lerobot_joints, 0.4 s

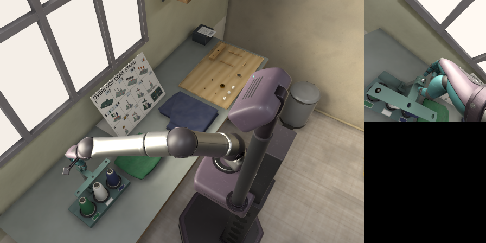R joints -67 46 -42 73 9 41 36, 569 386 249, -3 -1 -100, 100 1 -3, 21, tips 16 22 124, 16 72 125, 6 44 71, -10 41 62, -22 40 56. Torso joints 711. Base. Camera -122 676 1363, 32 -51 -79, -84 -54 1
{"j1.pos": -67.1, "j2.pos": 45.8, "j3.pos": -42.1, "j4.pos": 73.4, "j5.pos": 8.8, "j6.pos": 41.2, "j7.pos": 36.3, "grip.pos": 22, "thumb_x.pos": 15.6, "thumb_y.pos": 21.9, "thumb_z.pos": 124.4, "index_x.pos": 15.5, "index_y.pos": 71.7, "index_z.pos": 125.2, "middle_x.pos": 6.1, "middle_y.pos": 43.6, "middle_z.pos": 71.4, "ring_x.pos": -9.8, "ring_y.pos": 41.4, "ring_z.pos": 62.0, "little_x.pos": -22.1, "little_y.pos": 39.8, "little_z.pos": 55.7, "t1.pos": 710.5, "forward.pos": 0.0, "left.pos": 0.0, "turn_left.pos": 0.0}

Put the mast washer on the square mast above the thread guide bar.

{"j1.pos": -67.2, "j2.pos": 45.8, "j3.pos": -42.2, "j4.pos": 73.4, "j5.pos": 8.8, "j6.pos": 41.2, "j7.pos": 36.3, "grip.pos": 26, "thumb_x.pos": 15.5, "thumb_y.pos": 17.9, "thumb_z.pos": 125.5, "index_x.pos": 14.9, "index_y.pos": 77.0, "index_z.pos": 126.2, "middle_x.pos": 6.3, "middle_y.pos": 43.7, "middle_z.pos": 74.4, "ring_x.pos": -9.8, "ring_y.pos": 41.0, "ring_z.pos": 65.1, "little_x.pos": -20.9, "little_y.pos": 39.7, "little_z.pos": 59.1, "t1.pos": 710.5, "forward.pos": 0.0, "left.pos": 0.0, "turn_left.pos": 0.0}
